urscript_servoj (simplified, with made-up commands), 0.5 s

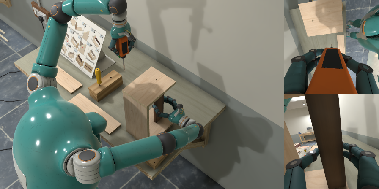R joints 88 25 -125 44 47 84 146, 509 41 150, -26 97 3, 96 26 -10, 53, tips 0 -37 145, 12 33 146, -12 35 146. L joints 141 59 -89 84 -47 108 -116, 376 137 499, 1 1 -100, -99 -11 -2, 35, tips 0 26 145, 12 -26 146, -12 -26 146. Torso joints 487. Base. Camera -134 -973 1605, 31 58 -76, 86 -50 -3
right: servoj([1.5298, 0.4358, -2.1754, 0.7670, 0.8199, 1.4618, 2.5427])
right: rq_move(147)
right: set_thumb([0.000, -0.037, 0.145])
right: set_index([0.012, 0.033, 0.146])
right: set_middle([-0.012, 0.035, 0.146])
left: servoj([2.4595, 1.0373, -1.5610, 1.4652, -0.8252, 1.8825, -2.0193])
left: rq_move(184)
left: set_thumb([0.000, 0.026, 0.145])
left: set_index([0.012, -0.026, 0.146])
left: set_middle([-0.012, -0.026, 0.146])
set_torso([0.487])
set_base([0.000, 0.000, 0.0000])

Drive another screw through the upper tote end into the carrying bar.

right: servoj([1.5496, 0.4243, -2.1633, 0.8463, 0.8241, 1.3648, 2.5141])
right: rq_move(177)
right: set_thumb([0.000, 0.002, 0.131])
right: set_index([0.012, 0.001, 0.135])
right: set_middle([-0.012, 0.003, 0.136])
left: servoj([2.4638, 1.0369, -1.5597, 1.4610, -0.8251, 1.8872, -2.0199])
left: rq_move(214)
left: set_thumb([0.000, -0.011, 0.127])
left: set_index([0.012, 0.003, 0.136])
left: set_middle([-0.012, 0.004, 0.134])
set_base([0.008, -0.029, 0.0095])
